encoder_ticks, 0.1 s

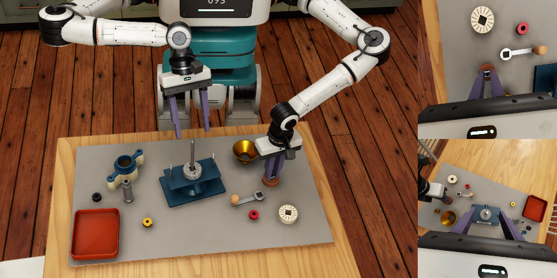R joints 100 35 -94 125 -107 80 -105, 438 -71 262, 41 13 -90, 30 -96 0, 69. L joints 87 37 -116 102 -98 63 85, 429 175 45, 0 0 -100, 31 -95 0, 17. Torso joints 388. Base. Camera 1342 -95 1254, -66 5 -75, 4 100 3
3190,2448,981,3474,836,2957,857,69,3040,2469,726,3204,929,2767,3017,17,388,0,0,2048

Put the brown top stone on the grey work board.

3173,2448,967,3475,810,2946,863,69,3037,2468,724,3204,926,2764,3020,31,387,0,0,2048
